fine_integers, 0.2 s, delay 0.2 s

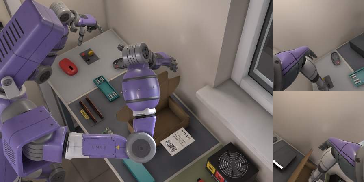R 561 -187 1091, 0 0 -100, 100 0 0, 96, tips 15 -12 123, 21 106 124, 4 106 125, -13 107 122. L 534 232 979, 0 0 -100, -100 0 0, 72, tips 15 12 123, 15 -105 124, 6 -44 75, -10 -40 66. Base. Camera -31 -861 2200, 35 48 -80, 78 -63 -4
56066,-18665,109098,-22216,-22213,1,9600,1495,-1203,12307,2112,10565,12424,395,10633,12532,-1254,10668,12163,53442,23187,97862,22203,-22206,-25,7199,1509,1230,12298,1496,-10542,12365,634,-4395,7481,-985,-4037,6593,0,0,0

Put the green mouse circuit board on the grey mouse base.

55964,-18646,109166,-22217,-22218,-2,9600,1492,-1200,12307,2112,10562,12425,393,10631,12533,-1256,10666,12164,53345,23207,97917,22214,-22213,-1,7172,1507,1197,12309,1536,-10566,12419,636,-4394,7470,-963,-4023,6626,3167,-3331,-2145
